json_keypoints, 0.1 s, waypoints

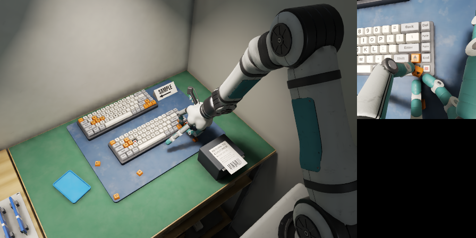R 607 -127 43, 49 12 -86, -74 -47 -49, 22, tips 0 -19 147, 113 -37 129, 11 16 146, -11 15 147, -112 -36 130. Base. Camera 107 383 895, 48 -45 -75, -63 -77 5
{"arm": {"points": [548.6, -141.6, 146.9, 622.9, -116.9, 53.6, 592.0, -136.7, 33.2], "thumb": [0.0, -18.8, 146.5], "index": [112.9, -36.7, 129.0], "middle": [10.9, 15.6, 146.4], "ring": [-11.5, 15.4, 146.7], "little": [-112.0, -36.5, 130.0]}, "base": [0.0, 0.0, 0.000]}

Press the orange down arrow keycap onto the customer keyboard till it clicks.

{"arm": {"points": [549.8, -141.1, 145.9, 619.4, -118.1, 49.7, 596.9, -132.5, 34.8], "thumb": [0.0, -13.8, 146.5], "index": [113.1, -36.8, 129.5], "middle": [8.5, 11.5, 147.0], "ring": [-9.1, 12.0, 146.5], "little": [-113.4, -36.8, 128.5]}, "base": [0.0, 0.4, 0.000]}
